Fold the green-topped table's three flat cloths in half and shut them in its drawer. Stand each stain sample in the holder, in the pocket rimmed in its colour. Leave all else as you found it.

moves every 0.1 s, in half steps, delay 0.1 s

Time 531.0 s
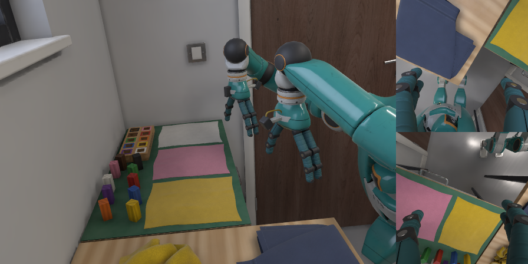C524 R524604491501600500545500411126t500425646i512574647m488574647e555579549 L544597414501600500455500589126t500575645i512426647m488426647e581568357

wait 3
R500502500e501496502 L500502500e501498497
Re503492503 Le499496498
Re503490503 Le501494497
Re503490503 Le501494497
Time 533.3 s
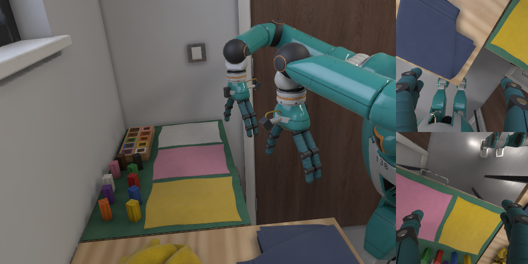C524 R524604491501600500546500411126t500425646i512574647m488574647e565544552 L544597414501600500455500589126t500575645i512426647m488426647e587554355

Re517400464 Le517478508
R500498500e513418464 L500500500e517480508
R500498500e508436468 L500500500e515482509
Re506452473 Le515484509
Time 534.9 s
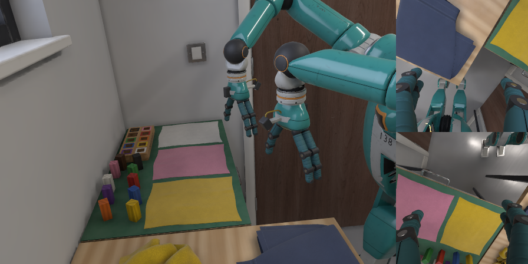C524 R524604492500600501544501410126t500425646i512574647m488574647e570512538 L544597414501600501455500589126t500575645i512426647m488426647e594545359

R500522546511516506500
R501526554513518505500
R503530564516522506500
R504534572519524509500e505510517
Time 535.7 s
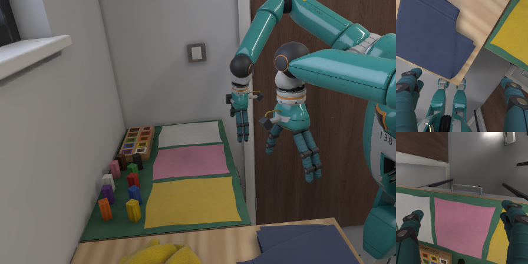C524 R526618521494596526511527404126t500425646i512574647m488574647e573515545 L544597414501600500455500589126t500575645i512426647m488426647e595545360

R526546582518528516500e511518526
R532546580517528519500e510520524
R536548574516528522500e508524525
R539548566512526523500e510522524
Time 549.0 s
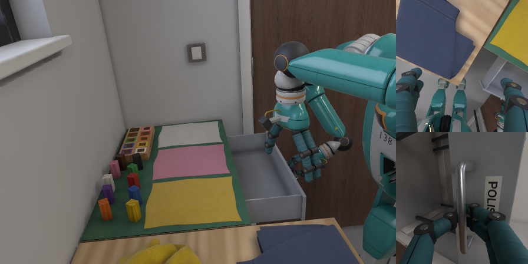C524 R577678531411546497454411498000t500496643i512500643m488500643e602591569 L544597414501600500455500589126t500575645i512426647m488426647e595545360

R520496500
R518496501
R518496501
R517496499
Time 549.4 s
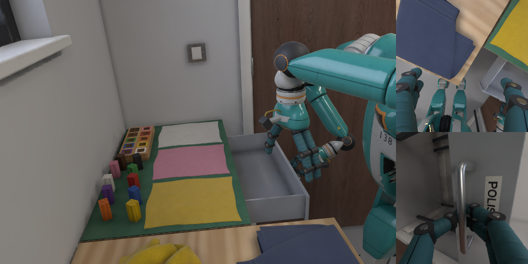C524 R579678531411546497454411498000t500496643i512500643m488500643e603591569 L544597414501600500455500589126t500575645i512426647m488426647e595545360

R520496500
R518496501
R518496501
R518496501
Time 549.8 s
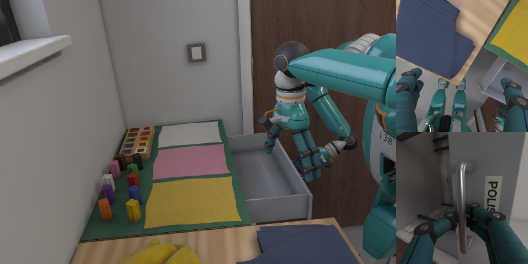C524 R582678531411546497454411498000t500496643i512500643m488500643e605592569 L544597414501600500455500589126t500575645i512426647m488426647e595545360

R520496500
R520496500
R520496500
R518496501
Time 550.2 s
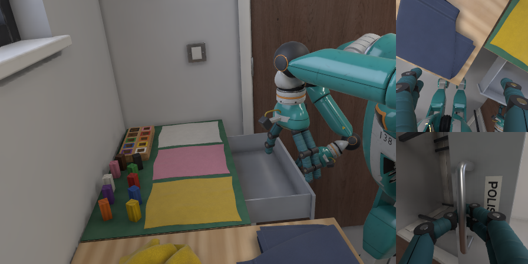C524 R585678531411546497454411498000t500496643i512500643m488500643e606592569 L544597414501600500455500589126t500575645i512426647m488426647e595545360

R518496501
R518496501
R520496500
R520496500
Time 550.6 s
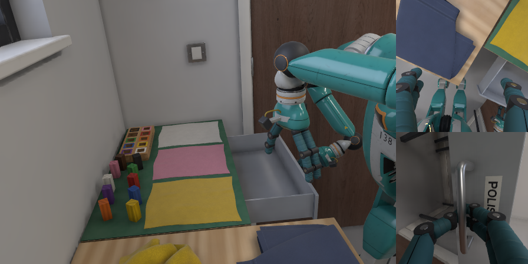C524 R587678531411546497454411498000t500496643i512500643m488500643e608593569 L544597414501600500455500589126t500575645i512426647m488426647e595545360

R520496500
R518496501e502502499
R517496499
R513496501
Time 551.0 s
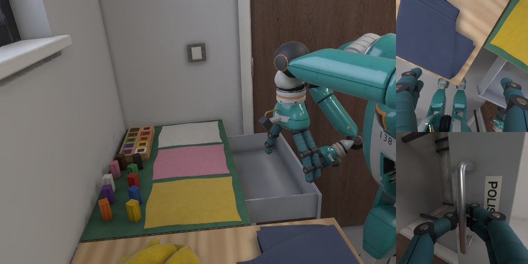C524 R590678531411546497454411498000t500496643i512500643m488500643e609594569 L544597414501600500455500589126t500575645i512426647m488426647e595545360

R511496500
hold
hold
hold
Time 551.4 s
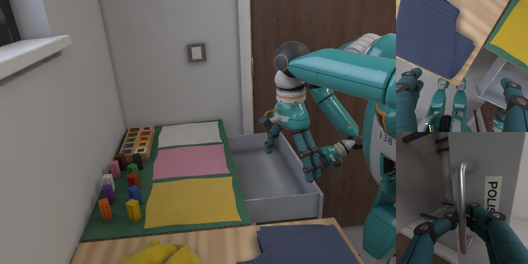C524 R591678531411546497454411498000t500496643i512500643m488500643e609594569 L544597414501600500455500589126t500575645i512426647m488426647e595545360

R500500500500500500500
hold
R502498499
hold
Rt500521487i500487493m500487493
Rt500507497i500498499m500498499
Rt500493503i500508503m500508503
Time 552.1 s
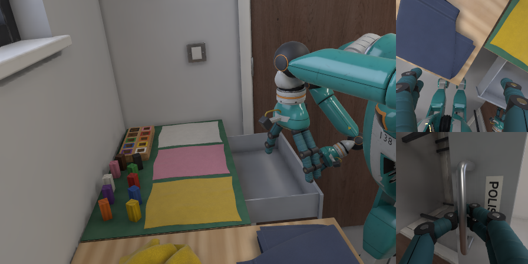C524 R590678531411546497454411498000t500497642i512500643m488500643e609594569 L544597414501600500455500589126t500575645i512426647m488426647e595545360

Rt500484503i500516503m500516503
Rt500480502i500521502m500521502
hold
hold
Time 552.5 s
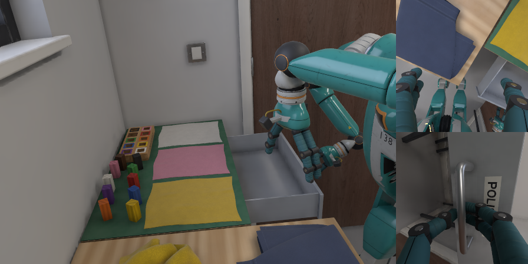C524 R591677531411546497454411498014t500483645i512514646m488514646e609594569 L544597414501600500455500589126t500575645i512426647m488426647e595545360

L500500500
hold
hold
R509496501t500494500i500507500m500507500 L500502496500496500500t500494500i500506500m500506500
R518490501t500488500i500513500m500513500 L499504492500494500500t500488500i500512500m500512500
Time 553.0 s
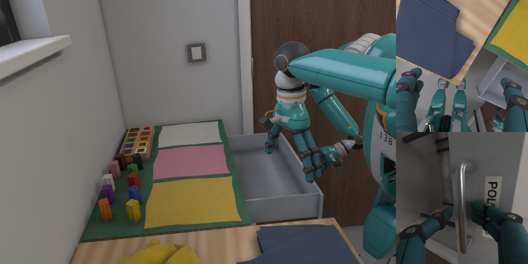C524 R591677531411546497454411498031t500475645i512523646m488523646e609594569 L544597414501600500455500589126t500575645i512426647m488426647e595545360

R526486500t500489500 L499506487500488500500t500489500i500512500m500512500
R530484500 L499508483501484502500t500491500i500511500m500511500
R538480501499500498500 L499510477501480502500t500493500i500511500m500511500
R540474503 L499514472501476502500t500494500i500511500m500511500
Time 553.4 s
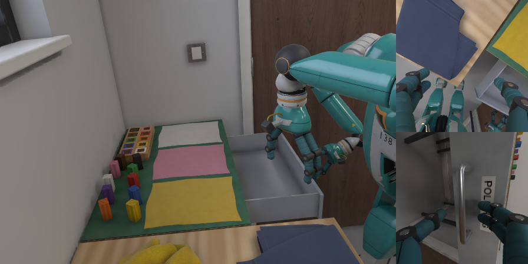C524 R595675531411546497454411498052t500465645i512534646m488534646e612593570 L544598412501600501449500586108t500563646i512439647m488439647e595545357

R532466504 L498514470501474502500t500494500i500511500m500511500
R520458507 L498514470501472502500t500493500i500511500m500511500
R510452509 L499514472501472502500t500493500i500511500m500511500
R504446509 L498516470501472502500t500492500i500511500m500511500
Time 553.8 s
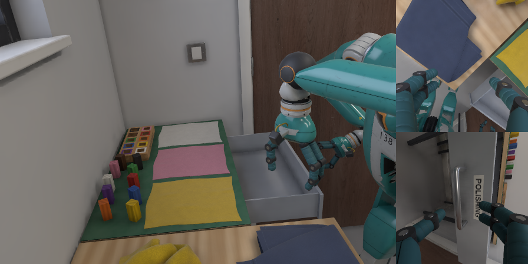C524 R602668532412547497453412498055t500463645i512536646m488536646e614589572 L544601405499600501433498574084t500554646i512453647m488453647e597547353

R499446509 L498516470499474503500t500491500i500505500m500505500
R498446510e494450516 L498514470498474501500t500491500i500504500m500504500
R498446510 L499514472500474500500t500491500
R499444509500498500500 L498514470501472502500t500500499i500504499m500504499
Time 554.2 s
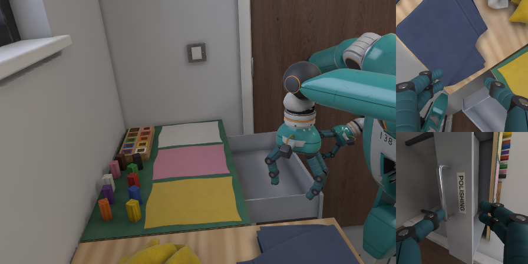C524 R603656534412547497453412498055t500463645i512536646m488536646e612580575 L543604399497600500419498559065t500544646i512462647m488462647e600549348

R499444509 L498516470501472502500t500489498i500512498m500512498
R498446510 L499514472501474502500t500496500i500503500m500503500
R491452510 L498516470501474502500t500484498i500508499m500508499
R485456511 L498514470501474502500t500502501i500494501m500494501
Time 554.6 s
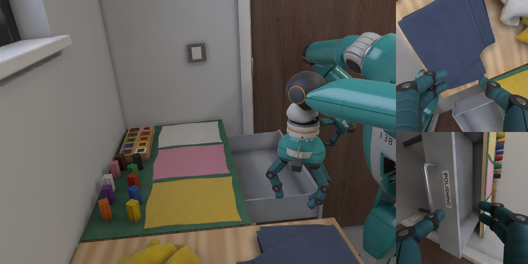C524 R602644536412548496452412498055t500463645i512536646m488536646e609569577 L543607393496600500409497541048t500535645i512470646m488470646e602550344

R472466512 L498514470501472502500
R461476510 L498514470501472502500t500507501
R450482510 L499516472501474502500
R446484512 L498516470499474503500
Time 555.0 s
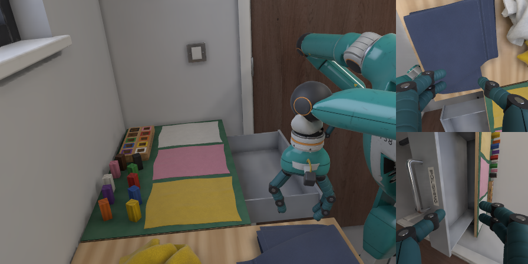C524 R598637538412548496452412498055t500463645i512536646m488536646e603561576 L543610387495600500403495524052t500536646i512466647m488466647e604552340

R446486510 L498514470499474503500
R446488510 L499514472501474502500
R446486512 L499514472501472502500
R446486512 L498514470501472502500
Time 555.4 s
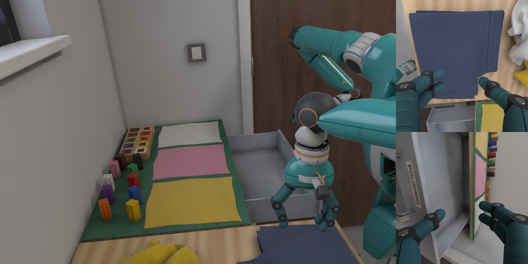C524 R585634541412548496452412498055t500463645i512536646m488536646e594552573 L542614380494600499400494503055t500537646i512465647m488465647e607554337

R446486512 L498514470501474502500
R444486511 L498516470501474502500
R446486512 L498516470501472502500
R446486512 L499514472501472502500
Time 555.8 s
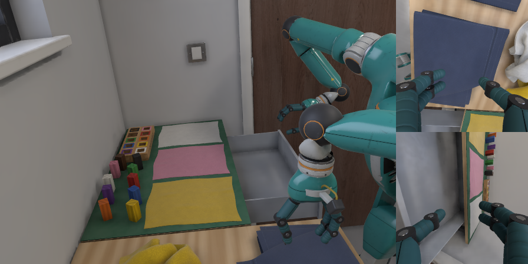C524 R573631543412548496453412498055t500463645i512536646m488536646e587543569 L542617374493600498402493482055t500537646i512464647m488464647e609555335

R448488511 L497514473501474502500
R450488510 L497514473500476500500
R458490509 L499512477500480500500
R466492508 L501508482501484502500
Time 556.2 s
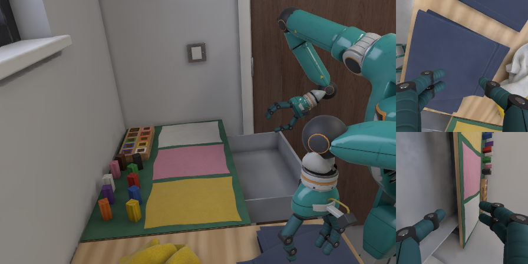C524 R562628545412547496453412498056t500463645i512536646m488536646e582534564 L542620368493600497407492463055t500537646i512464647m488464647e611557333

R476494506 L502506488501488502500
R486496504 L499504494500494500500
hold
hold
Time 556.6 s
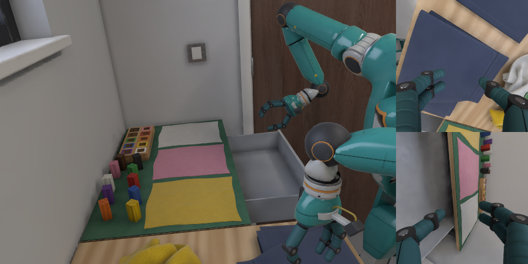C524 R557627546412548496452412498056t500463645i512536646m488536646e581530561 L542622365492600497411491455055t500537646i512464647m488464647e612558332

R500500500
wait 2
R496500500503502501500
R485502500504502505500
R470502502507502510500
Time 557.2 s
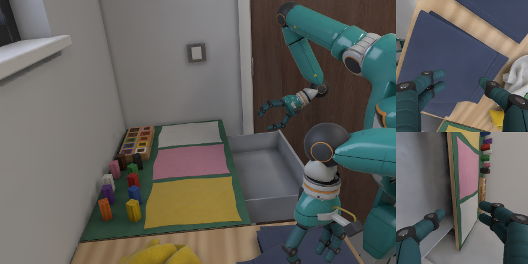C524 R556627547412547497453412498056t500463645i512536646m488536646e581530561 L542622365493600496411492455055t500537646i512464647m488464647e612558332

R456504504509504516500
R441504503512508519500
R427504503514512522500 L500500500500498500500
R416500503516516523500
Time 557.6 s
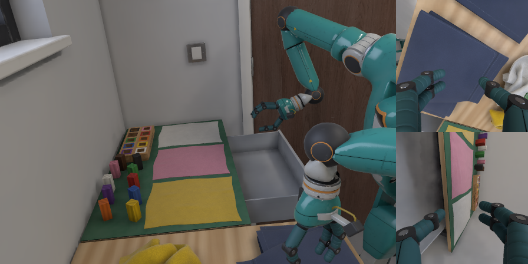C524 R547628547407538502462408493056t500463645i512536646m488536646e582535563 L542622365493600496411492455055t500537646i512464647m488464647e612558332

R406496503519522524500
R398492500518528523500
R396490496515534520500
R396488494513540516500
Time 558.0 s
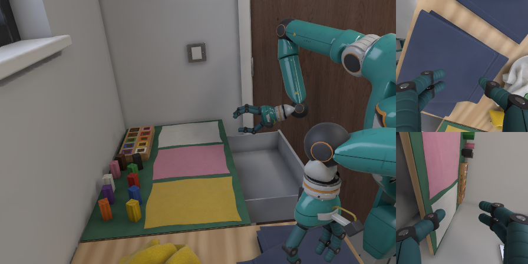C524 R527627548404520520477404485056t500463645i512536646m488536646e581546566 L542622365493600496411492454055t500537646i512464647m488464647e612558332

R400486490508544508500e482582494
R406488483501546497500e477580486
R416492477493546488500e469582474
R425498462485544476500e461578464
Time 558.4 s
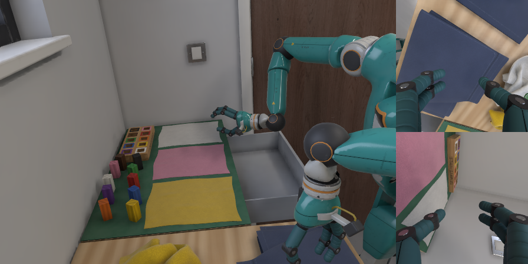C524 R506624547414512550478403486056t500463645i512536646m488536646e577563565 L542622365493600496411492454055t500537646i512464647m488464647e611558332

R436502447477538466500e457574455
R445508432469528457500e456568447
R452506418465516448500e453558440
R463508407462504442500e451546436
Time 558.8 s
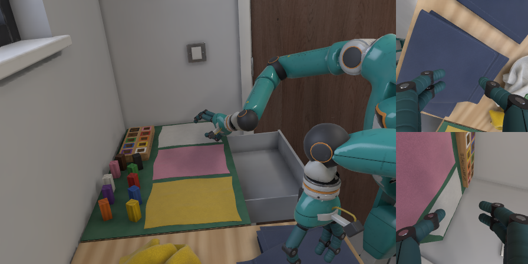C524 R492625536437539567455411510056t500463645i512536646m488536646e569580556 L542622365493600496411492454055t500537646i512464647m488464647e611558332

R471510401462492440500e452536433 L500504500500500500500
R476500404462480442500e456522436
R484496407466472445500e462514440
R490494411467468453500e463508444
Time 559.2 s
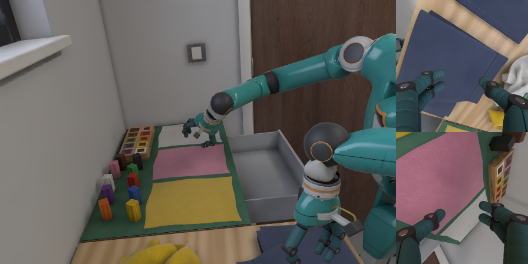C524 R486627516461578550422444527056t500463645i512536646m488536646e558587542 L541621365492600496411491454055t500537646i512464647m488464647e612557332

R494486414468466459500e468502451
R497482416468464466500e472500455
R500480424469466474500e478498459
R501480436474470480500e483498466
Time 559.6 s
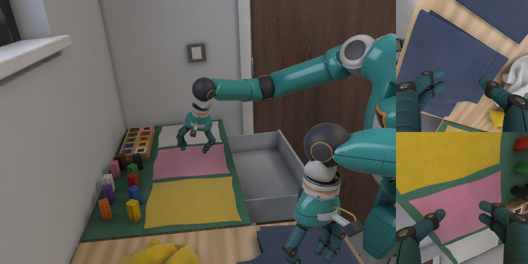C524 R485625496480596521404477514056t500463645i512536646m488536646e551588530 L542622365492600496411491454055t500537646i512464647m488464647e611558332

R502480449479476485500
R503488462484482487500
R502490473489488494500
R502496488495494498500
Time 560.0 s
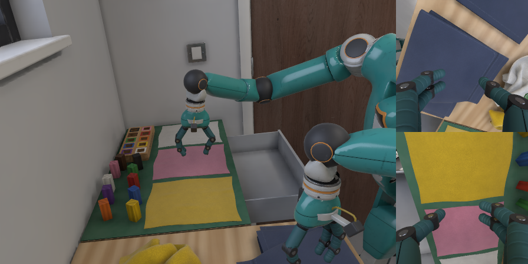C524 R486621484490599502400490498056t500463645i512536646m488536646e548588524 L542622365492600496411491454055t500537646i512464647m488464647e611558332

hold
hold
hold
R499500498
R500500496 B501499498
